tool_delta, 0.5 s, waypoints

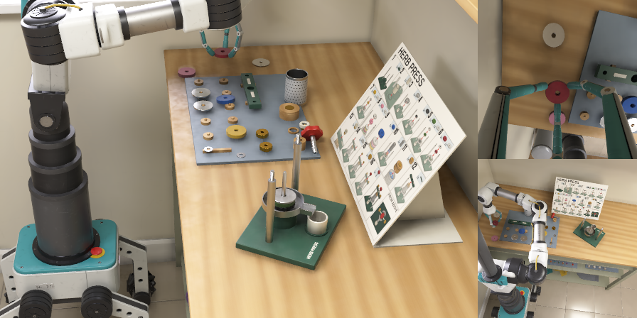R -30 964 2028, 0 100 0, -21 0 -98, 46, tips 0 -29 199, 26 15 199, -26 15 199. Base. Camera 1025, 1 55 83, 100 -2 0

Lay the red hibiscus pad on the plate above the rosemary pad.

R579688446500500491486t500508498i490494497m510494497 B500500500
